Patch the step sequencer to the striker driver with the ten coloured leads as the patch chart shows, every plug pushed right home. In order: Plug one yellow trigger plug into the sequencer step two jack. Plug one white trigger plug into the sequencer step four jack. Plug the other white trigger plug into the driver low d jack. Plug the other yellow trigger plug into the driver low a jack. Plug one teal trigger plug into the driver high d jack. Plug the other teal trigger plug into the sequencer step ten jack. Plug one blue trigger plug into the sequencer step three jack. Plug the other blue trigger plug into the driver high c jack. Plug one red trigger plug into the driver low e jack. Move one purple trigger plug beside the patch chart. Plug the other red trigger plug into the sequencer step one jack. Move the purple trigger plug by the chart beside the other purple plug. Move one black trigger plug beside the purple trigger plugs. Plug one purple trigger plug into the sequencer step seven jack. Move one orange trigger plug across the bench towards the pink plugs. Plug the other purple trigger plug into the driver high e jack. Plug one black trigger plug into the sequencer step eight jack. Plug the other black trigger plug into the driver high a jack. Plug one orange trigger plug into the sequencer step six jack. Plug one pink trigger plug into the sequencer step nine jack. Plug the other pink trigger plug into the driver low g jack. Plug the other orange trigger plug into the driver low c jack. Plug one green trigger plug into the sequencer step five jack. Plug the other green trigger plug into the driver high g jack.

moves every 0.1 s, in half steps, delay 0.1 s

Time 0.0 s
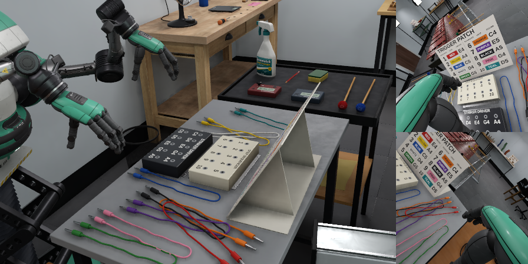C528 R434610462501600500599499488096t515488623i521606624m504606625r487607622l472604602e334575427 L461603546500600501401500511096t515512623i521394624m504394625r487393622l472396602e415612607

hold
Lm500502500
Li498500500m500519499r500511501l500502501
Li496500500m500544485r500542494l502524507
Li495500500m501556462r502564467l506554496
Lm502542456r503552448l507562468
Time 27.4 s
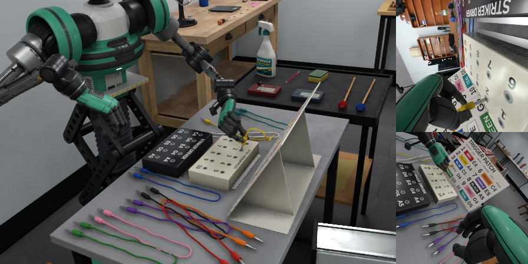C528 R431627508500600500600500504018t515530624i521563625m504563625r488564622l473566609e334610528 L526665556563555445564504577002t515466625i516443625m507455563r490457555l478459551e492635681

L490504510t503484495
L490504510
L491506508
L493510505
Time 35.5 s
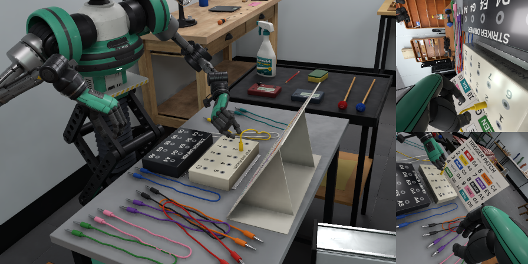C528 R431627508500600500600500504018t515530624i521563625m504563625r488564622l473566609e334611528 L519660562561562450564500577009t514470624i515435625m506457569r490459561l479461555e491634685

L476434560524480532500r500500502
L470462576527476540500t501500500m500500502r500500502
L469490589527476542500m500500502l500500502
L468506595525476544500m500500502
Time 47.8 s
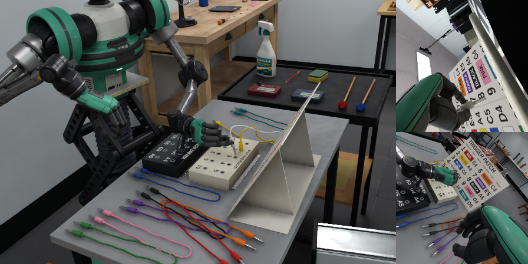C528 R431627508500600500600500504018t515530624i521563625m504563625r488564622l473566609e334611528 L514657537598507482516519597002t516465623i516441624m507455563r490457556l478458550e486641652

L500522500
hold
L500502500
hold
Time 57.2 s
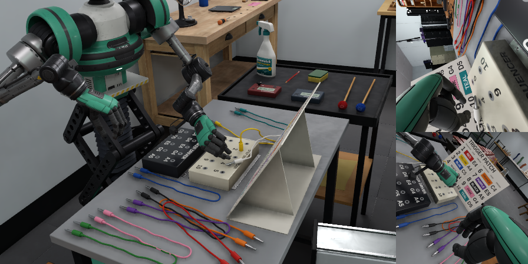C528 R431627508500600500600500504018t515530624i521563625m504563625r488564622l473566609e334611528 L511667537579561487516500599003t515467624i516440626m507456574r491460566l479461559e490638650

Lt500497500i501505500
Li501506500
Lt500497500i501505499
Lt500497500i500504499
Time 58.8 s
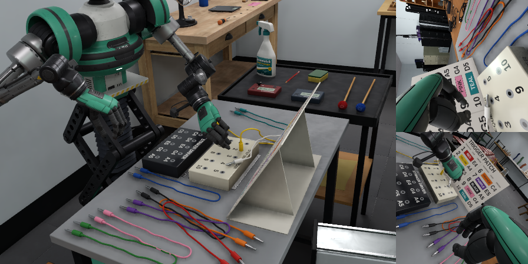C528 R431627508500600500600500504018t515530624i521563625m504563625r488564622l473566609e334610528 L512656537563577490516500599006t515469624i515439626m507456575r491460566l479461560e495634647

L504478499505500540500e519480485
L507480500505500540500
L506480498505502540500
L504484499507500542500
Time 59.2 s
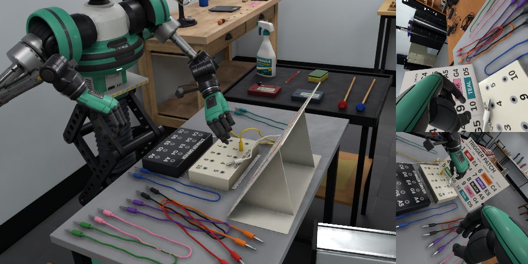C528 R431627508500600500600500504018t515530624i521563625m504563625r488564622l473566609e334611528 L512653537542591493516500599007t515469624i515437625m507456575r491460566l479461560e497631644

L504484499507500539500
L506486498507500534500
L504488499504500527500
L503494501501500516500
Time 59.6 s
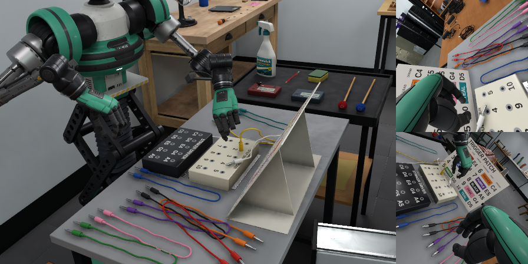C528 R431627508500600500600500504018t515530624i521563625m504563625r488564622l473566609e334611528 L512650537516599498517500599007t515469624i515437625m507456575r491460566l479461560e499627640

L501498502
hold
hold
hold
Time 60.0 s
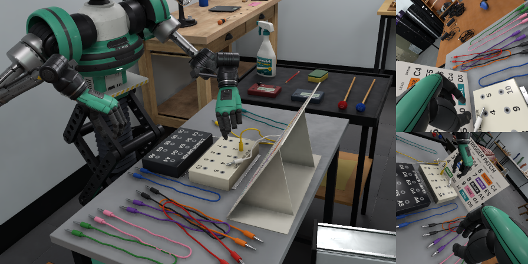C528 R431627508500600500600500504018t515530624i521563625m504563625r488564622l473566609e334611528 L512649537509600498517500599007t515469624i515437625m507456575r491460566l479461560e499627639

L508494504501490502500
L520492511502476506500
L538502520501460512500
L554518529500448514500
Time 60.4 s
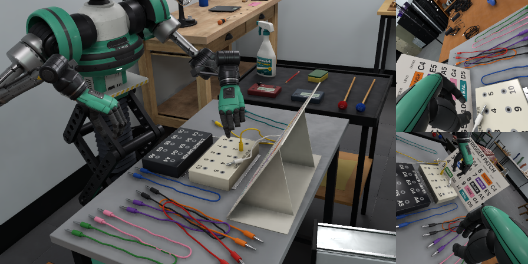C528 R431627508500600500600500504018t515530624i521563625m504563625r488564622l473566609e334611528 L516649539505600500501500600007t515469624i515437625m507456575r491460566l479461560e499627640

L557540534499444516500
L549556529498450511500
L534558521498466508500
L520546511498480504500
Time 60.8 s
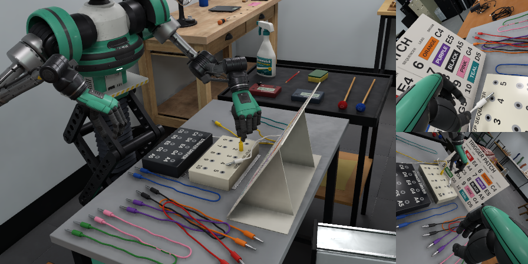C528 R431627508500600500600500504018t515530624i521563625m504563625r488564622l473566609e334611528 L525657545496600499470499595007t515469624i515437625m507456575r491460566l479461560e497631645

L508528504498490501500
hold
hold
hold
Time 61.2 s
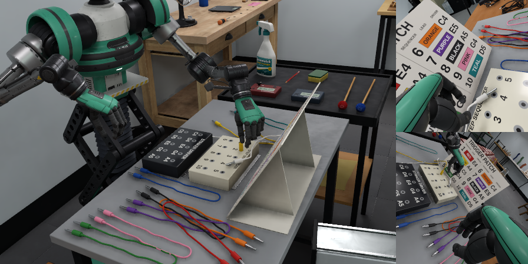C528 R431627508500600500600500504018t515530624i521563625m504563625r488564622l473566609e334611528 L526662545495600498463500593007t515469624i515437625m507456575r491460566l479461560e495633647

L490508490
L481520476502498499500
L473530468502496499500
L473534468500496500500
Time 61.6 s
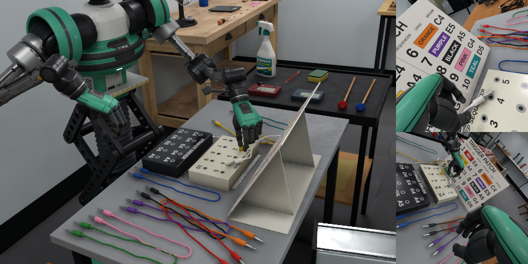C528 R431627508500600500600500504018t515530624i521563625m504563625r488564622l473566609e334611528 L524665542495600499463499593007t515469624i515437625m507456575r491460566l479461560e494634645

L481536479
L492532491
L497524499
L500516500
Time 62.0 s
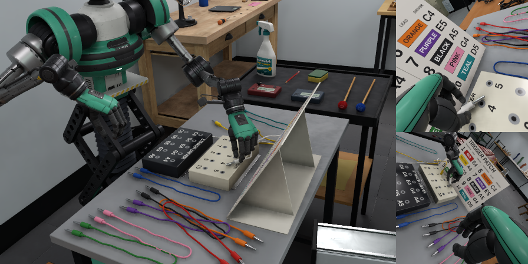C528 R431627508500600500600500504018t515530624i521563625m504563625r488564622l473566609e334611528 L521672539495600499462499592007t515469624i515437625m507456575r491460566l479461560e491635642

L500508500
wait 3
L500502500
L500504500t501501501
hold
L500506500
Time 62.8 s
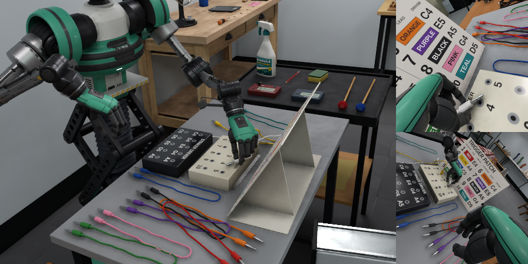C528 R431627508500600500600500504018t515530624i521563625m504563625r488564622l473566609e334611528 L521673539495600498462500592008t515469625i515437625m507456575r491460566l479461560e491635642

hold
Lt501501500
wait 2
Lt500495500i500504500
hold
Li500505500
Lt501493500i500500499
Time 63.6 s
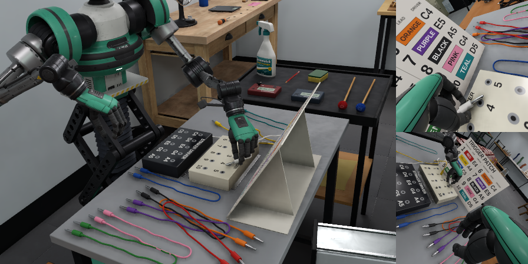C528 R431627508500600500600500504018t515530624i521563625m504563625r488564622l473566609e334611528 L521673539495600498462500592006t514468625i515438626m507456575r491460566l479461560e491635642

Lt500493499
L499508503t501496499i501504499
Lt501492497i501510498m500500498r500500498l500500499
Lt501491496i502513497m500500497r500500497l500500497
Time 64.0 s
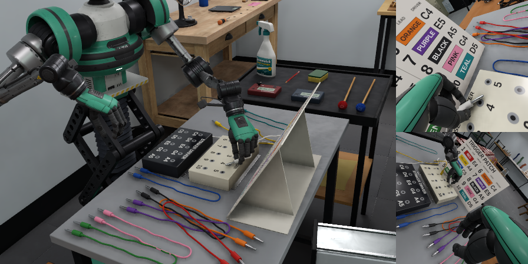C528 R431627508500600500600500504018t515530624i521563625m504563625r488564622l473566609e334611528 L521673539495600498462500592002t515465625i516439625m507456575r491460566l479461560e491635642

Lt501489496m500500497
Lt501487496i502511496m500500497r500500497
Lt502486495i502512496m500500497r499500497l501499498
Lt502485495m500500497l501499498
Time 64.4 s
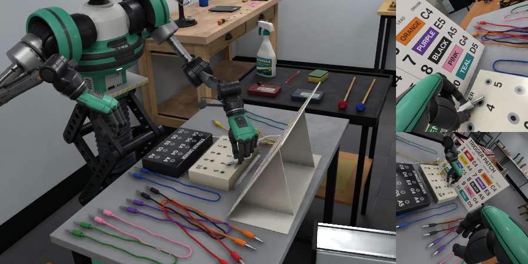C528 R431627508500600500600500504018t515530624i521563625m504563625r488564622l473566609e334611528 L521673539495600498462500592001t515466624i516442625m507456571r491460563l479461557e491635642

L500502500i502513495m500500497r500500497l501499498
L498494501m500500497l500500498
L490488507500502500500t502485495m500500497r500499497l500500498
L474484518500506500500
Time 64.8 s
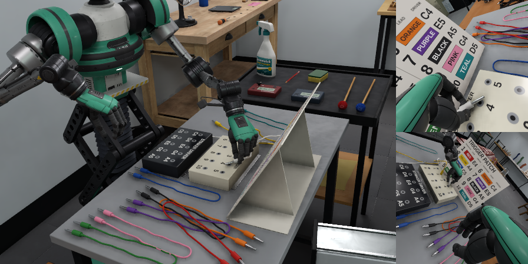C528 R431627508500600500600500504018t515530624i521563625m504563625r488564622l473566609e334611528 L520672539495600498462500593001t515465624i516442625m507456567r490460559l479460554e491636643

L469494521500506500500m500500497r500499498l500499498
L479510515500504500500
L492520506497502507500
L501514502494502516500m500499498r499499499l500499499
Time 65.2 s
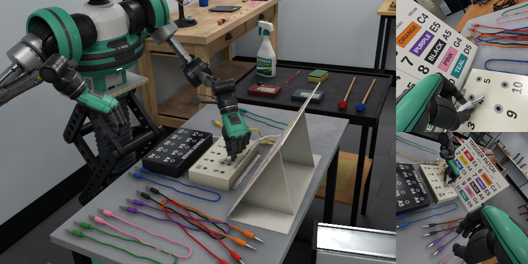C528 R431627508500600500600500504018t515530624i521563625m504563625r488564622l473566609e334611528 L515673542495600498465500594001t515465624i516442625m507456564r490459557l478459552e490637646

L507506503489500527500
L508508504488500535500
L511508505487500538500i502513496r500499499
L511508505487500538500
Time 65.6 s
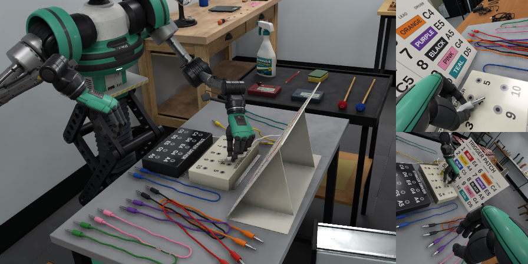C528 R431627508500600500600500504018t515530624i521563625m504563625r488564622l473566609e334611528 L516673542476597491465500594001t515465624i516442625m507455562r490458556l478458551e490638647

L508510504486500536500
L508510504486500536500
L508510504487500538500
L508512504487500538500
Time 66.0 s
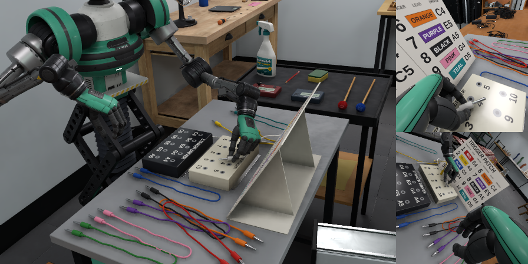C528 R431627508500600500600500504018t515530624i521563625m504563625r488564622l473566609e334611528 L517673543452586482465500594001t516465624i516441626m507455562r490457556l478458551e490637646

L508512504488500535500
L507510503487500531500e509490492
L505510504491500523500e513488498
hold
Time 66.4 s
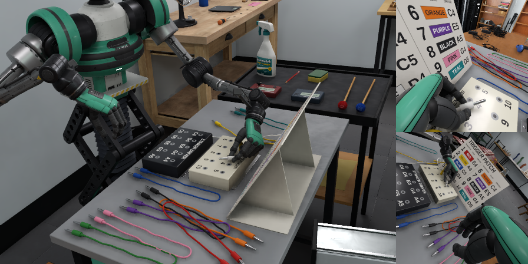C528 R431627508500600500600500504018t515530624i521563625m504563625r488564622l473566609e334611528 L517674543433570475466501594001t516465624i516441626m507455562r490457556l478458551e491636643

hold
hold
Lt500486496i503515495
hold
L501504502
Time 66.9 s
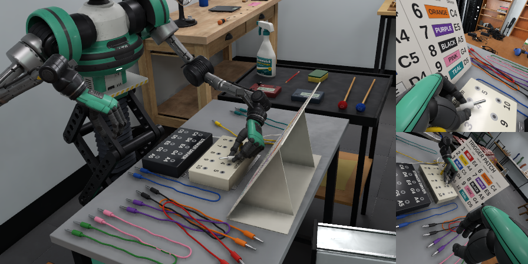C528 R431627508500600500600500504018t515530624i521563625m504563625r488564622l473566609e334611528 L517674543431568474465500594001t516465624i516441626m507455562r490457556l478458551e492635643

L498502501
L498498501
L498494501
L500482500
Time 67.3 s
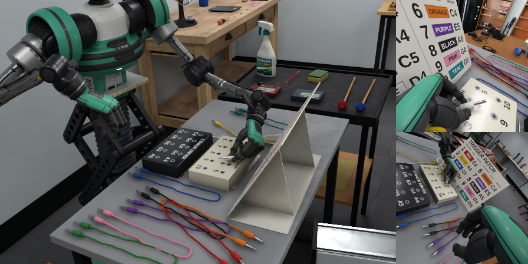C528 R431627508500600500600500504018t515530624i521563625m504563625r488564622l473566609e334611528 L517674543432568475465500594001t516464624i517441626m507455562r490457556l478458551e492635644

L499464498502500499500
L499450498503500491500
L496448498506500481500
L496450498509500474500
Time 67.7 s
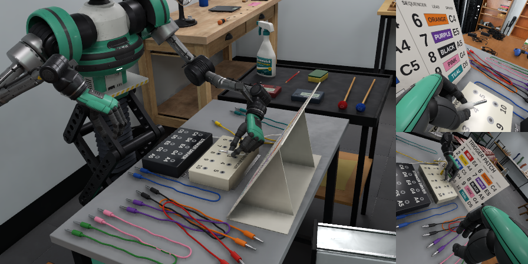C528 R431627508500600500600500504018t515530624i521563625m504563625r488564622l473566609e334611528 L517666543435572476465500594001t515465624i517441626m507455562r490457556l478458551e493635646

L495450496512500468500
L494454495512500465500
L493456493514500464500
L494458495514500464500
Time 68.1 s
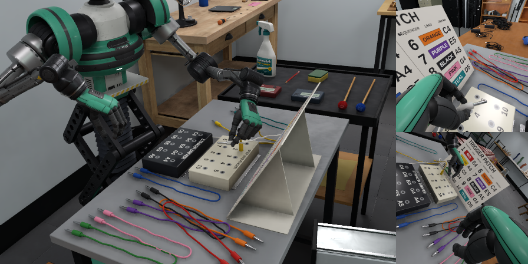C528 R431627508500600500600500504018t515530624i521563625m504563625r488564622l473566609e334611528 L517657542453587482465500594001t515465624i517441626m507455562r490457556l478458551e497632648

L494458495513500462500
L492466496514500464500
L491476494514500464500
L490486492514500464500
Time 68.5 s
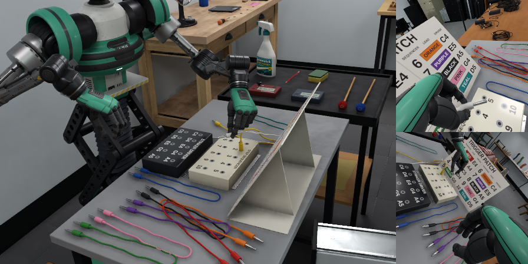C528 R431627508500600500600500504018t515530624i521563625m504563625r488564622l473566609e334611528 L516650541478597491465500594001t515465624i517441626m507455562r490457556l478458551e500629646

L490492492515500461500t503488496i501513495
L490492492515500461500t503487496i501514495
L492494491514500464500t503488496i501512495
L492494491514500464500t502489497i501511496
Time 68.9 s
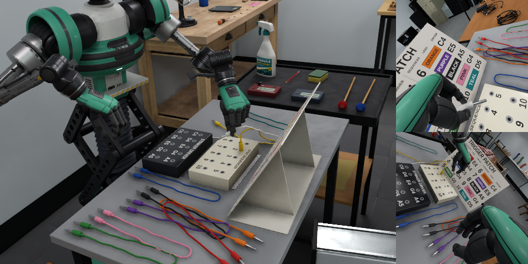C528 R431627508500600500600500504018t515530624i521563625m504563625r488564622l473566609e334611528 L516649540502600500465501594002t515465625i516442626m507455562r490457556l478458551e501627644

L490494492514500464500t501494498i501506498
L490494492513500462500m500500501r500500501l501501501
L491496494513500462500m500501502
L490496492516500463500t501492498
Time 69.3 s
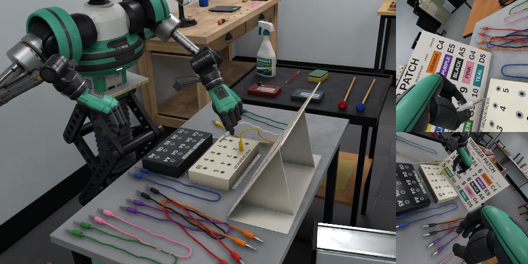C528 R431627508500600500600500504018t515530624i521563625m504563625r488564622l473566609e334611528 L515647539528596509465501594003t516466625i516441625m507455562r490457556l478458551e501624639

L492496491516498463500
L492498491514498464500
L493500493514500464500
L492512496514500464500
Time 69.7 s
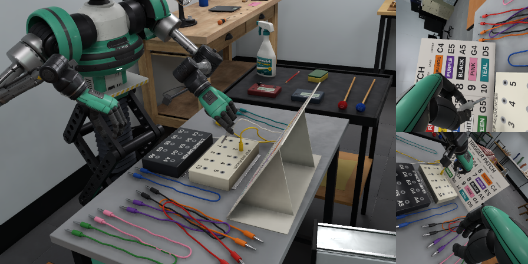C528 R431627508500600500600500504018t515530624i521563625m504563625r488564622l473566609e334611528 L514646538555582519464501593002t516466625i516441626m507456564r490458557l479459552e499622631

L495532496512498465500
L495544496510500472500
L496542498506500481500
L497530499505500489500
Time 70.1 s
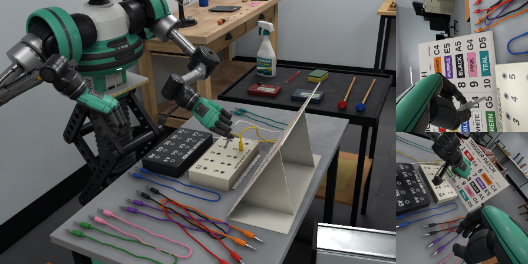C528 R431627508500600500600500504018t515530624i521563625m504563625r488564622l473566609e334611528 L514651537570567525465502593002t516466625i516441626m507456564r490458557l479459552e497622628

hold
hold
hold
hold
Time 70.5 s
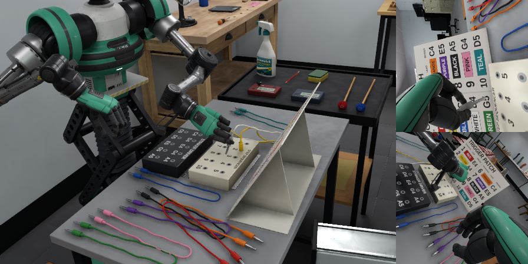C528 R431627508500600500600500504018t515530624i521563625m504563625r488564622l473566609e334611528 L514655537573563527465502594002t516466625i516441626m507456564r490458557l479459552e495623628

L500500500
Lt500493498m499500501r500500501l500500501
hold
hold
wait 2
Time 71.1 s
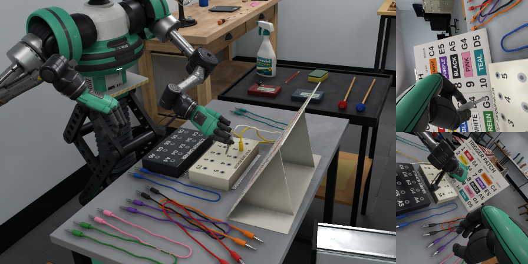C528 R431627508500600500600500504018t515530624i521563625m504563625r488564622l473566609e334611528 L514655537573563527465502594002t516466625i516441626m506456565r490458558l478459553e495623628

hold
L504510502505500494500
L507522503512500489500
L506536501509500492500e493500490
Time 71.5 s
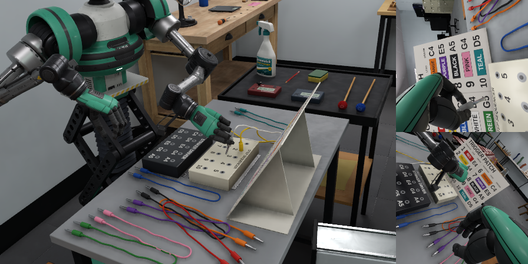C528 R431627508500600500600500504018t515530624i521563625m504563625r488564622l473566609e334611528 L514655537574561527465501594002t516466625i516441626m506456565r490458558l478459553e495623628

L502540499
L500534500
L498524501500500500500
L498516501
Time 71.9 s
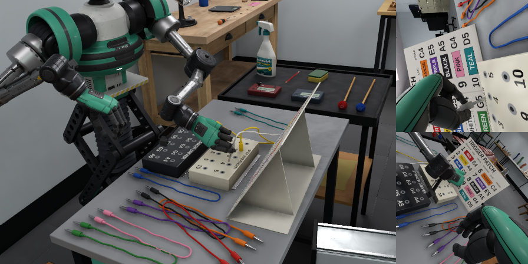C528 R431627508500600500600500504018t515530624i521563625m504563625r488564622l473566609e334611528 L515663537576557530465499593002t516466625i516441626m506456565r490458558l478459553e493624626

L500510500
L500504500
hold
hold
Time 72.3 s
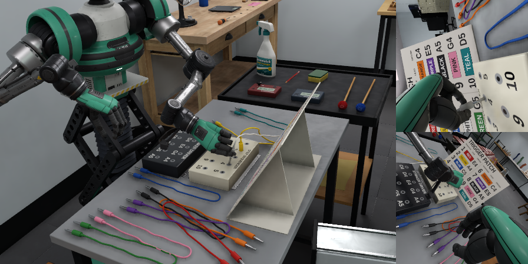C528 R431627508500600500600500504018t515530624i521563625m504563625r488564622l473566609e334611528 L515665537576557530465498594002t516466625i516441626m506456565r490458558l478459553e493625626

hold
L500496500
L500490500
L501482502
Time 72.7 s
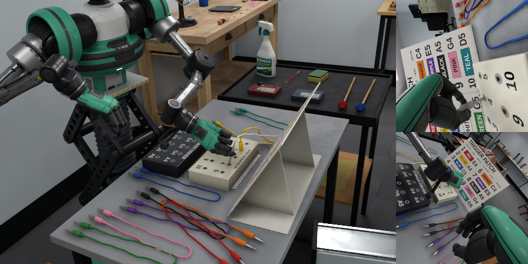C528 R431627508500600500600500504018t515530624i521563625m504563625r488564622l473566609e334611528 L515665537576557530465499594002t516466625i516441626m506456565r490458558l478459553e493625626

L502476503
L504472502497500499500
L504472502
L504476502497500499500
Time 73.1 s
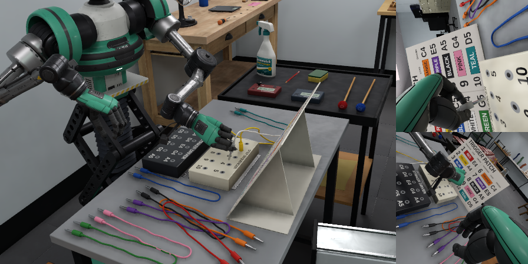C528 R431627508500600500600500504018t515530624i521563625m504563625r488564622l473566609e334611528 L515659538576558529465500594002t516466625i516441626m506456565r490458558l478459553e495624627

L504484502
L501492502
hold
hold
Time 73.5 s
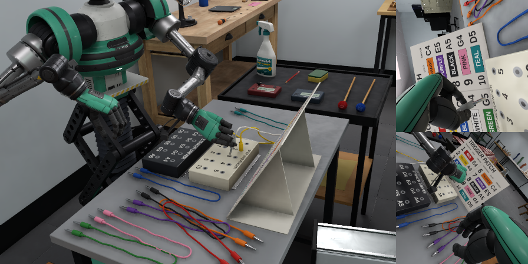C528 R431627508500600500600500504018t515530624i521563625m504563625r488564622l473566609e334611528 L516657538576558529465500594002t516466625i516441626m506456565r490458558l478459553e495623628

hold
hold
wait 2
Lt499493498i501507498
L498500497502500503500
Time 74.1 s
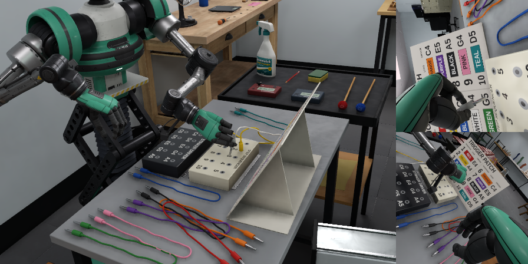C528 R431627508500600500600500504018t515530624i521563625m504563625r488564622l473566609e334611528 L516657538576558529465500594002t516466625i516441626m506456565r490458558l478459553e495623628

L493504493510500510500
L490506492513500515500
L487508492513498515500
L491508494511498512500
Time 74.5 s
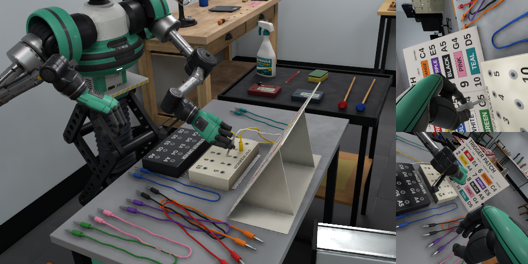C528 R431627508500600500600500504018t515530624i521563625m504563625r488564622l473566609e334611528 L514658537572561533465492593002t515466625i516441626m506456565r490458558l478459553e494623626

hold
hold
L498500501
hold
hold
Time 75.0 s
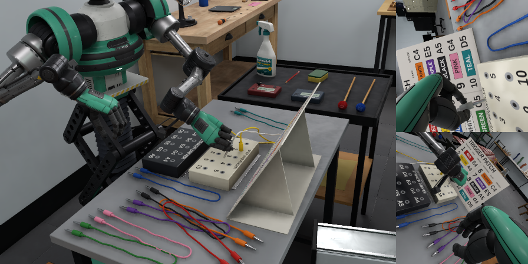C528 R431627508500600500600500504018t515530624i521563625m504563625r488564622l473566609e334611528 L513659537569563535464487593002t515466625i516441626m506456565r490458558l478459553e493622623

hold
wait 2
L501500502497500495500
L502502503489502488500t502493498
L503506505485502481500
